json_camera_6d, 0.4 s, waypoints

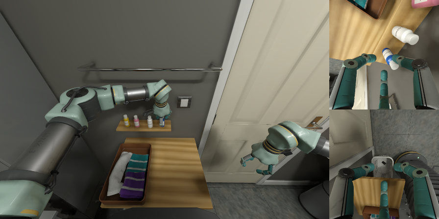R 423 266 533, 0 76 65, -51 56 -65, 51, tips 0 -34 147, 29 17 146, -29 17 147. L -17 60 663, 0 60 80, -86 -41 31, 43, tips 0 30 147, 26 -15 147, -25 -15 146. Base. Head 0 35. Camera 708, 0 -82 -58
{"right": {"position": [0.423, 0.266, 0.533], "rotation": [0.860, 0.328, -0.391, -0.510, 0.559, -0.654], "gripper": 0.051, "thumb": [0.000, -0.034, 0.147], "index": [0.029, 0.017, 0.146], "middle": [-0.029, 0.017, 0.147]}, "left": {"position": [-0.017, 0.060, 0.663], "rotation": [-0.511, 0.689, -0.514, -0.860, -0.409, 0.307], "gripper": 0.043, "thumb": [0.000, 0.030, 0.147], "index": [0.026, -0.015, 0.147], "middle": [-0.025, -0.015, 0.146]}, "base": [0.000, 0.000, 0.000], "head": [0.000, 0.610]}

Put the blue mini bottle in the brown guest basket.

{"right": {"position": [0.423, 0.266, 0.533], "rotation": [0.860, 0.328, -0.390, -0.510, 0.559, -0.654], "gripper": 0.052, "thumb": [0.000, -0.034, 0.147], "index": [0.029, 0.017, 0.146], "middle": [-0.029, 0.017, 0.146]}, "left": {"position": [-0.017, 0.042, 0.701], "rotation": [-0.511, 0.689, -0.514, -0.860, -0.409, 0.306], "gripper": 0.043, "thumb": [0.000, 0.030, 0.147], "index": [0.026, -0.015, 0.147], "middle": [-0.026, -0.015, 0.147]}, "base": [0.000, 0.000, 0.000], "head": [-0.002, 0.610]}
